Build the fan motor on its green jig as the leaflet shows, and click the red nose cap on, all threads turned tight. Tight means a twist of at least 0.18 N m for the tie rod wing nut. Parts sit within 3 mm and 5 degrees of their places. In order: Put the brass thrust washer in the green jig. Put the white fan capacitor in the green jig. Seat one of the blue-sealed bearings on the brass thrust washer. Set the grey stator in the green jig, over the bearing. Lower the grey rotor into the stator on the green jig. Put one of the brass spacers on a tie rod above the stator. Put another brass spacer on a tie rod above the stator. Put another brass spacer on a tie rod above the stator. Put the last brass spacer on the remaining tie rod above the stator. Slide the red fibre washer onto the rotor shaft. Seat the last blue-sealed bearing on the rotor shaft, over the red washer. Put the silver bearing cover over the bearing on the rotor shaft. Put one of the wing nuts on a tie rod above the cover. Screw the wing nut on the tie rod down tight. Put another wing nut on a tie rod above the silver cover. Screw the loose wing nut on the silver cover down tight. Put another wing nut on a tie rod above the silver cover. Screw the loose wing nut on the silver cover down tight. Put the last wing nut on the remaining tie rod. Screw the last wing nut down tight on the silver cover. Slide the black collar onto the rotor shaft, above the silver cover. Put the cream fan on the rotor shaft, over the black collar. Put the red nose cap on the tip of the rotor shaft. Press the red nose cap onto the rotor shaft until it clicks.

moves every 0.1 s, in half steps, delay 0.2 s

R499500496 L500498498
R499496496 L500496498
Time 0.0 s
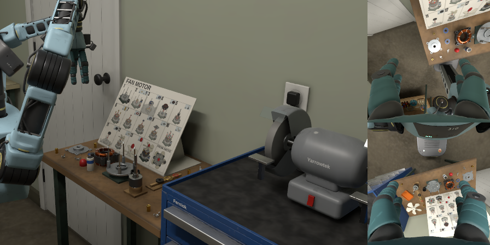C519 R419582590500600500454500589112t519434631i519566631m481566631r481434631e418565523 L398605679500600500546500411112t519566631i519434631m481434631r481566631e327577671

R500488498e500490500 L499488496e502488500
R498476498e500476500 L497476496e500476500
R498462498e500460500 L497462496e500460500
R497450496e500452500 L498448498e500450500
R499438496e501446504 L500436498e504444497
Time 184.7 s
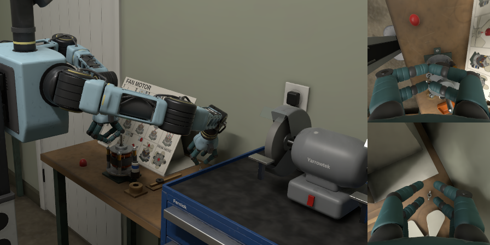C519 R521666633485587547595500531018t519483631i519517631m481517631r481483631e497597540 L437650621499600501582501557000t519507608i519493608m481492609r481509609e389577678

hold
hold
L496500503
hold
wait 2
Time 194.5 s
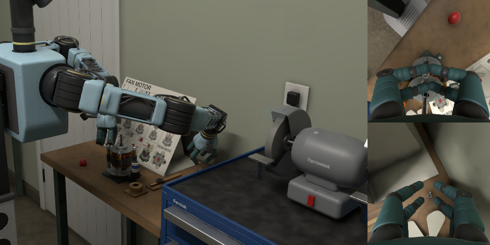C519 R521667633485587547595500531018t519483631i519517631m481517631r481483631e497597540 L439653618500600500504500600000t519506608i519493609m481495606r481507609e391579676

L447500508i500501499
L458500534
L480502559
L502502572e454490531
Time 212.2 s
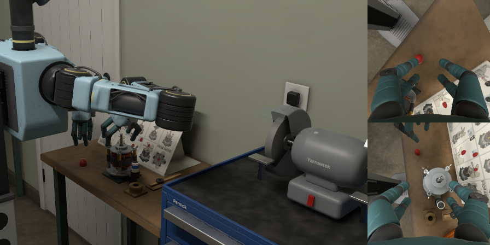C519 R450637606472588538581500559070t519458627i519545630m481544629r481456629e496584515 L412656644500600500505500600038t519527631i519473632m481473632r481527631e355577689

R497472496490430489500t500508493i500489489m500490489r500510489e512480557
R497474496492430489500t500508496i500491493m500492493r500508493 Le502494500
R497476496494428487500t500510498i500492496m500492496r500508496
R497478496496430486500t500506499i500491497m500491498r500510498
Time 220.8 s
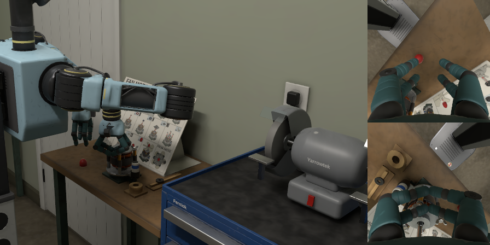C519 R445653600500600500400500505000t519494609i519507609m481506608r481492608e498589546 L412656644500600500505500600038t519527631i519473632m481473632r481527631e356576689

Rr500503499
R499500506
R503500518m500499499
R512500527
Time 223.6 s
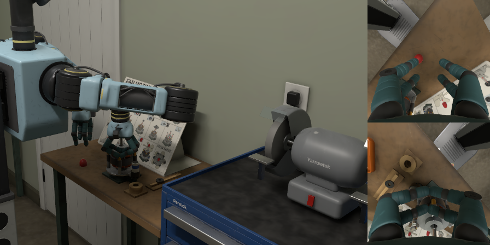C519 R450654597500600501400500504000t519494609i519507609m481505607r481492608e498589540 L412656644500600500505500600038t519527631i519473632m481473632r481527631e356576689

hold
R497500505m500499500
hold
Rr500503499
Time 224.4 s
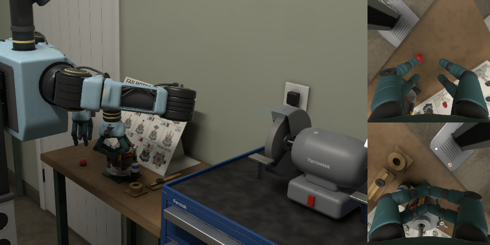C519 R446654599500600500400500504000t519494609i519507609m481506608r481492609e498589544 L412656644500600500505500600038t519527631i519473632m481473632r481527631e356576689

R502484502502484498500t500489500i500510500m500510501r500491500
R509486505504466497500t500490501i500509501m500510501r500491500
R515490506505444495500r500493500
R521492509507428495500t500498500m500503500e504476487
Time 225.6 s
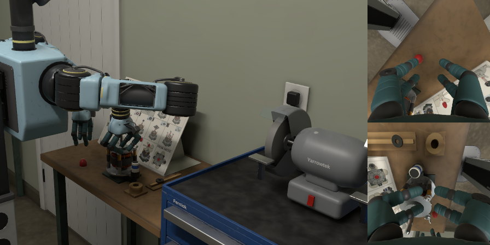C519 R453651602499599510431507428017t519483609i519516609m481517609r481483609e499584537 L412656644500600500505500600038t519527631i519473632m481473632r481527631e356576689

hold
R498500498500498500500
hold
hold
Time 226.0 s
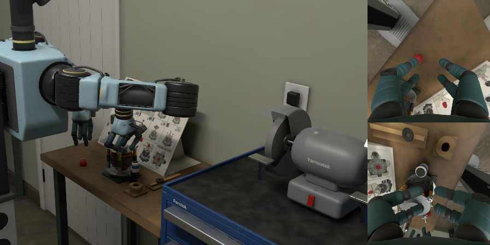C519 R455651603498599512443509418017t519483609i519516609m481517609r481483609e499583534 L412656644500600500505500600038t519527631i519473632m481473632r481527631e356576689

R498516500502496502500
R498530502503492504500
R498528502
R498516500502496502500
hold
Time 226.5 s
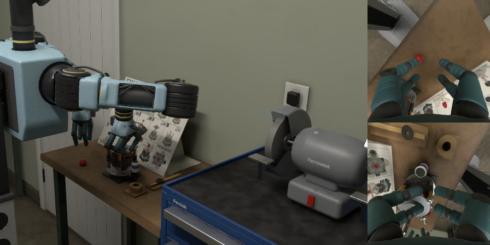C519 R454653603496599513445508417017t519483609i519516609m481517609r481483609e499585534 L412656644500600500505500600038t519527631i519473632m481473632r481527631e356576689

hold
hold
hold
Rt500505500i500495500m500495500r500505500
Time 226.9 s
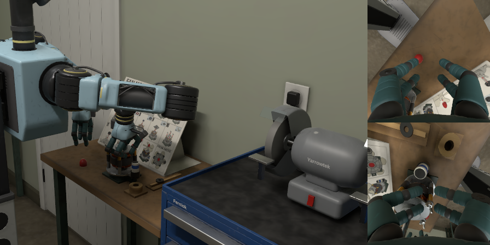C519 R454655603495599513446509416017t519483609i519516609m481517609r481483609e499586534 L412656644500600500505500600038t519527631i519473632m481473632r481527631e356576689

hold
Rt500505500i500495500m500495500r500505500
Rt500505500i500495500m500495500r500505500
Rt500505500i500495500m500495500r500505500
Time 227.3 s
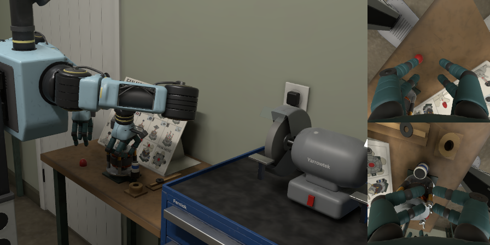C519 R454655603495599513446509416009t519487609i519513609m481513609r481487609e499586534 L412656644500600500505500600038t519527631i519473632m481473632r481527631e356576689

Rt500505500i500495500m500499500r500505500
Rt500505500i500495500r500499500
Rt500501498i500498498m500496497r500503497
R497500496494516499500t500501498i500498497m500494496r500504497
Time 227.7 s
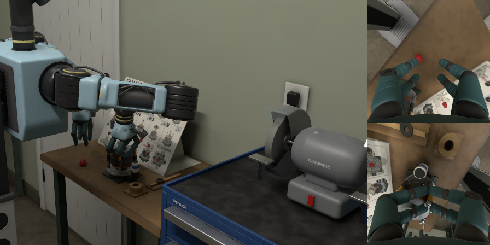C519 R454655603495599513446509416000t519493609i519508609m481511610r481491610e499586534 L412656644500600500505500600038t519527631i519473632m481473632r481527631e356576689

R495498493483546496500t500500498i500499498m500496498r500503498
R492498489475574495500
R488498490477590497500r500502499e497500547
R486498490484596500500
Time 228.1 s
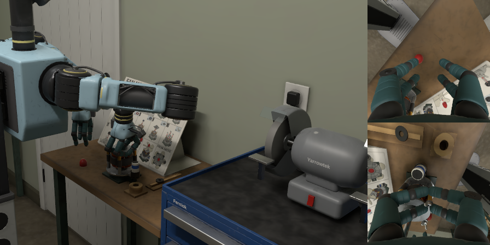C519 R454654603498600509435505424000t519493608i519507608m481509608r481491609e499586536 L412656644500600500505500600038t519527631i519473632m481473632r481527631e356576689

R485500492492598501500
R483500492496600501500
R483502494498600500500
R484502498498600500500
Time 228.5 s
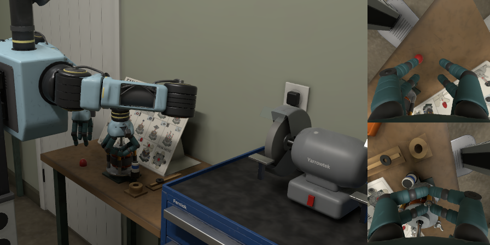C519 R452654601500600501406500467000t519493608i519507608m481509608r481491608e498586541 L412656644500600500505500600038t519527631i519473632m481473632r481527631e356576689

R482502501500598500500
R486502500500582500500
R490502499500552500500
hold
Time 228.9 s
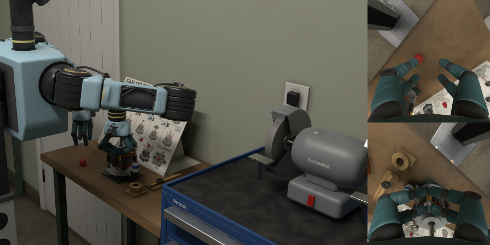C519 R449654601500600500402500522000t519493608i519507608m481509608r481491608e498589543 L412656644500600500505500600038t519527631i519473632m481473632r481527631e356576689

hold
R498502498
hold
hold
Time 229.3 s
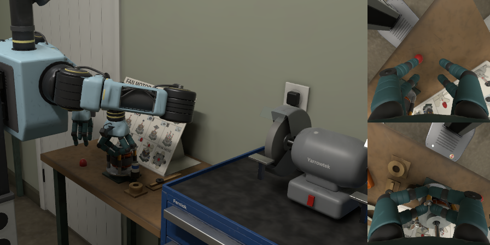C519 R449654601500600500407501537000t519493608i519507608m481509608r481491608e498590543 L412656644500600500505500600038t519527631i519473632m481473632r481527631e356576689

R494502501500526502500
R490502503500552502500e499504506
R489502506506574501500
R489502508512580500500
R489504510520584497500
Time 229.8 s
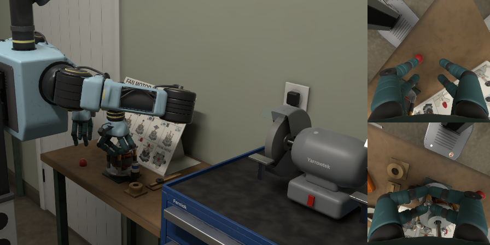C519 R448654601500600500412500548000t519493608i519507608m481509608r481491608e498591544 L412656644500600500505500600038t519527631i519473632m481473632r481527631e356576689

R492504511525580494500
R493504509520558495500
R495502505512532498500
hold
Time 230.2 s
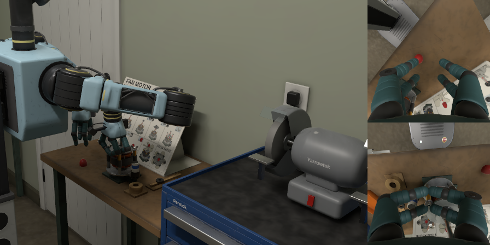C519 R447654603504599510446494584000t519493608i519507608m481509609r481491608e497594543 L412656644500600500505500600038t519527631i519473632m481473632r481527631e356576689

hold
hold
hold
R498500500t500499500i500501500m500499499r500501500
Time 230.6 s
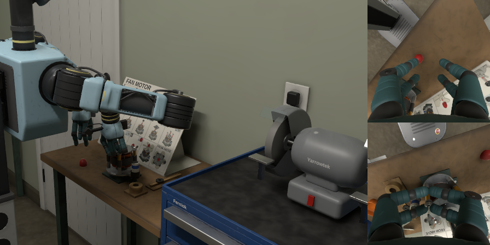C519 R446655604506599512454492588000t519493608i519507608m481509609r481491608e497594543 L412656644500600500505500600038t519527631i519473632m481473632r481527631e356576689

Rt500496501i500504501m500502500r500498501
R498496500t500492501i500508501m500506500r500494501
R498494500500498500500t500492501i500509501m500507500r500493501
R502486500500484500500t500494500m500506500r500493501
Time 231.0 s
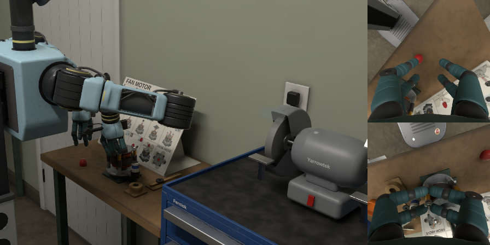C519 R446655604505599512454491588002t519491609i519509608m481510609r481490608e497594543 L412656644500600500505500600038t519527631i519473632m481473632r481527631e356576689

R504480497498464498500r500496500
R508482497495438497500r500499500
R510488497495418495500
R512494498495404495500e505472491
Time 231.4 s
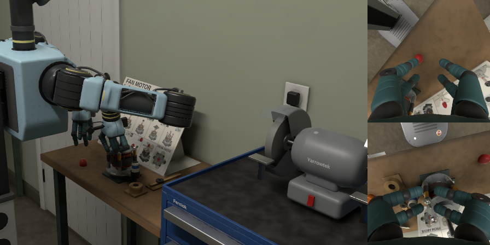C519 R447652604504599512444492582016t519484609i519516609m481517609r481483609e497593542 L412656644500600500505500600038t519527631i519473632m481473632r481527631e356576689

R514496498495398495500
R514496498495396493500
R514496498495396493500
R512498498497396490500
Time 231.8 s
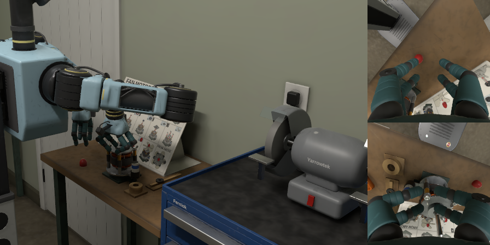C519 R449651604501599511410496543017t519483609i519517609m481517609r481484609e498589541 L412656644500600500505500600038t519527631i519473632m481473632r481527631e356576689

R512498498499396490500
R512498498501396490500
R512498496501396492500
R512498496503398492500e501482490
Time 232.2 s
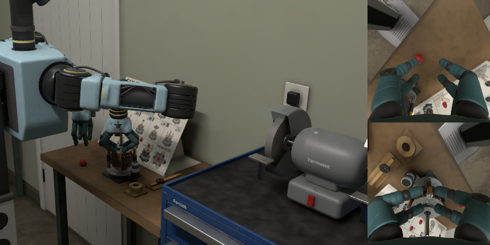C519 R451651604500600510401501486017t519483609i519517609m481517609r481484609e499586540 L412656644500600500505500600038t519527631i519473632m481473632r481527631e356576689

R512498496503402492500e502480488
R512498498505414493500
R508498497503432495500
R506498497502456498500
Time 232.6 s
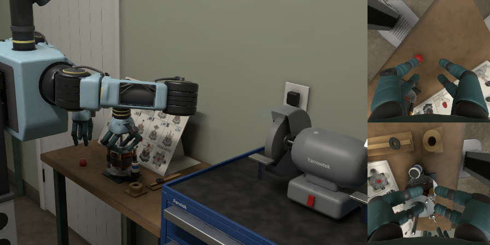C519 R453651603499599510425506435017t519483609i519517609m481517609r481484609e499583538 L412656644500600500505500600038t519527631i519473632m481473632r481527631e356576689

hold
hold
hold
hold
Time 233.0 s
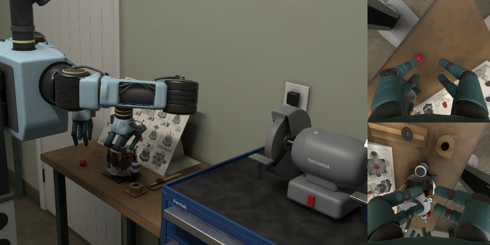C519 R454651603497599511443507418017t519483609i519517609m481517609r481484609e499582536 L412656644500600500505500600038t519527631i519473632m481473632r481527631e356576689

hold
Rt500505500i500495500m500495500r500505500
hold
Rt500505500i500495500r500505500
Rt500505500i500495500m500495500r500505500
Rt500505500i500495500m500495500r500505500
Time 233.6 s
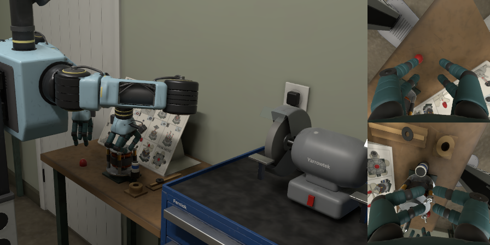C519 R454651603497599511443507418009t519488609i519513609m481513609r481487609e499582536 L412656644500600500505500600038t519527631i519473632m481473632r481527631e356576689

Rt500505500i500495500m500495500r500505500
Rt500505500i500495500m500495500r500505500
Ri500496500m500495500r500504500
R499500490500502498500t500504497i500493495m500494496r500506496
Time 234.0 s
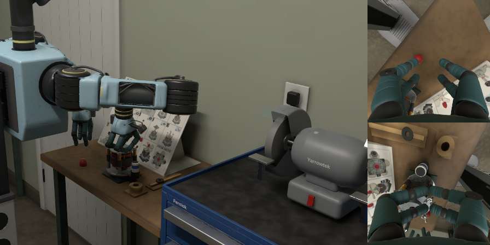C519 R454651603497599511443507418000t519493609i519508609m481508609r481492609e499582536 L412656644500600500505500600038t519527631i519473632m481473632r481527631e356576689

R501502476499504496500t500502498i500496497m500497498r500503498
R503506467497506496500
R501510467497506496500
R501516478i500497498
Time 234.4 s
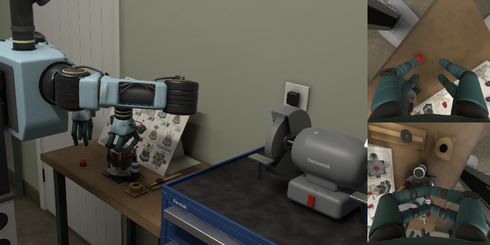C519 R454651601498599511442508419000t519494609i519506609m481506609r481494609e499582535 L412656644500600500505500600038t519527631i519473632m481473632r481527631e356576689

R500520488t500501499
R499518494500502500500i500498498m500498498
R500512498r500502498
hold
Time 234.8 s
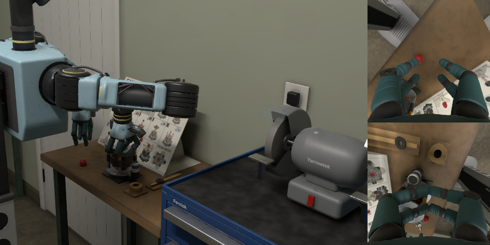C519 R455654598500600510441508420000t519494609i519506609m481507609r481494609e499584532 L412656644500600500505500600038t519527631i519473632m481473632r481527631e356576689

Rt500501499
hold
Ri500498498
R498500498
R492500501m500499498
R486500504
R482498505r500501498
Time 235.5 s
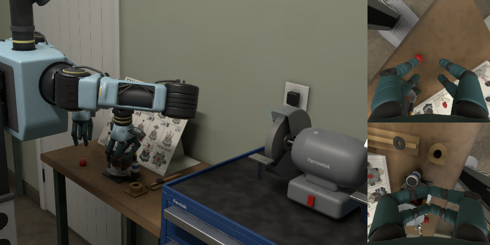C519 R455655598500600510440508420000t519494609i519507609m481507609r481494609e499584532 L412656644500600500505500600038t519527631i519473632m481473632r481527631e356576689

R482498505m500498499
R485498506t500500499r500501499
R485498506
R485498508r500502499
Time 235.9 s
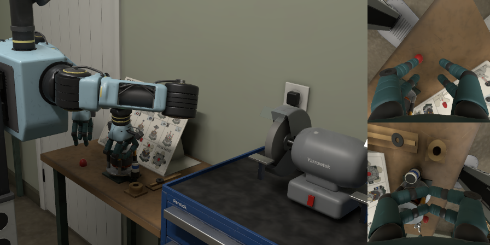C519 R453655598500600510440508420000t519494609i519507609m481507608r481494608e499584534 L412656644500600500505500600038t519527631i519473632m481473632r481527631e356576689

R485498510
R485498510i500499499
hold
Rt500501500
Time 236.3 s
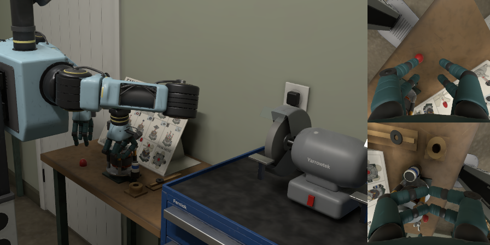C519 R452655599500600510440508421000t519493608i519507609m481507608r481494608e499585536 L413656644500600500505500600038t519527631i519473632m481473632r481527631e356576689

Rm500499499
Ri500498499
hold
hold
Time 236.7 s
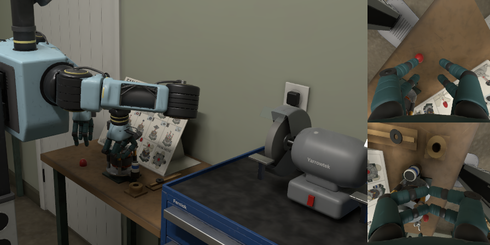C519 R452655599499599510439508421000t519493608i519507609m481507608r481494608e499585536 L413656644500600500505500600038t519527631i519473632m481473632r481527631e355576689

R487498508
R485498510
R486498514
R484498516
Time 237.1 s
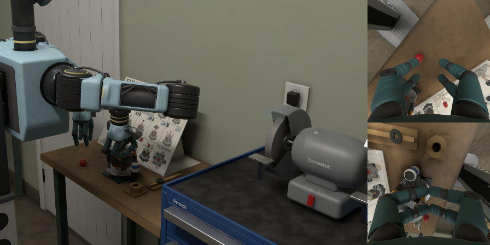C519 R452655599499599510439508421000t519493609i519507609m481507608r481494608e499585536 L413656644500600500505500600038t519527631i519473632m481473632r481527631e355576689

R484498518
R485498520
Rr500499500
hold
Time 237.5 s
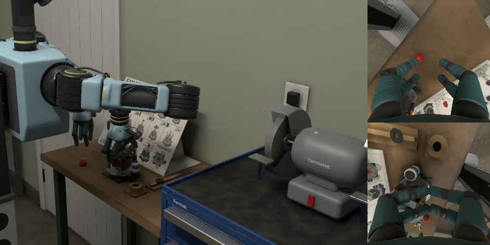C519 R452655600499599510439507421000t519493609i519507609m481508608r481495607e499585537 L413656644500600500505500600038t519527631i519473632m481473632r481527631e355576689

Rm500498499r500498501
hold
hold
Rm500498499
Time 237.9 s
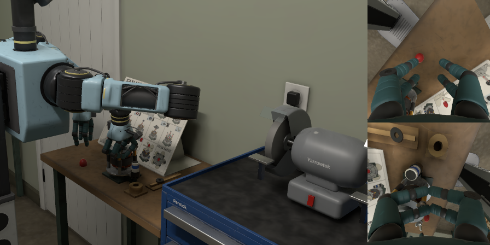C519 R452655600499599510439508421000t519493609i519507609m481508609r481496606e499585538 L413656643500600500505500600038t519527631i519473632m481473632r481527631e355576689

Ri500499499m500500499r500496502
R484494514t500496500i500504500m500504500r500491503
Rt500491500i500509500m500509500r500486503
R486494512t500490500i500510500m500509500r500484505
R492484511r500483507
